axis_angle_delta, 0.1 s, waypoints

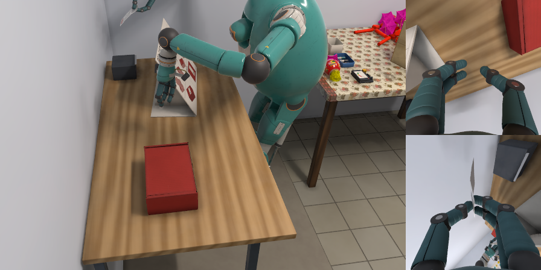R 593 -214 314, 71 44 -55, -62 3 -78, 0, tips 0 -8 145, 12 5 145, -12 6 146. L 512 349 170, 14 2 -99, 49 87 8, 24, tips 0 21 145, 12 -20 147, -12 -20 147. Base. Camera 534 1500 915, -11 -78 -62, -99 14 0

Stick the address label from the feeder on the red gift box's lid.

right position: 0.0 5.1 3.3; rotation: 0.00 -0.81 -0.58 1.9; thumb: 0.0 0.7 -0.3; index: 0.0 -0.5 -0.2; middle: 0.0 -0.4 -0.2
left position: -0.1 0.0 0.0; rotation: -0.66 0.10 0.74 0.3; gripper: 2.5; thumb: 0.0 0.1 0.0; index: 0.0 -0.1 0.0; middle: 0.0 -0.1 0.0
base: 0.0 0.0 0.0
